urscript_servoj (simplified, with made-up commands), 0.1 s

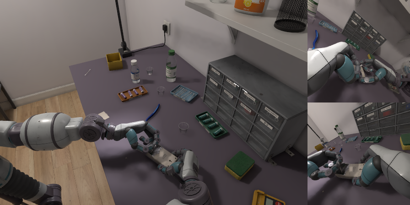R joints 27 30 -28 85 90 -58 -10, 586 -72 17, -39 68 -62, 87 50 0, 37, tips 22 19 153, 22 96 155, 9 56 78. L joints -6 2 -17 111 7 -22 66, 545 -34 64, 48 -80 -37, -86 -51 1, 0, tips 24 -49 133, 28 -65 135, 9 -55 82. Torso joints 547. Camera 412 -498 703, 21 73 -65, 95 -31 -3
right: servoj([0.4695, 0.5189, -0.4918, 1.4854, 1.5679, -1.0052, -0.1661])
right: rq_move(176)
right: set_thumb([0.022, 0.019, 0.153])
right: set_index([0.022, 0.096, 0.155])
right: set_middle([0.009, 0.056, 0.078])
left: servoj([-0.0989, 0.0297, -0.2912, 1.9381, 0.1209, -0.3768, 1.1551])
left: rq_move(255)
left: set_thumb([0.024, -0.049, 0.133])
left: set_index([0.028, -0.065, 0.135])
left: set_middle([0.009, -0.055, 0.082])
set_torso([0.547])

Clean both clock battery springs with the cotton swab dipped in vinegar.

right: servoj([0.4706, 0.5189, -0.4927, 1.4848, 1.5667, -1.0058, -0.1640])
right: rq_move(208)
right: set_thumb([0.025, 0.053, 0.146])
right: set_index([0.027, 0.062, 0.146])
left: servoj([-0.0953, 0.0333, -0.2903, 1.9304, 0.1251, -0.3715, 1.1556])
left: set_thumb([0.025, -0.053, 0.132])
left: set_index([0.029, -0.060, 0.132])
left: set_middle([0.009, -0.056, 0.081])
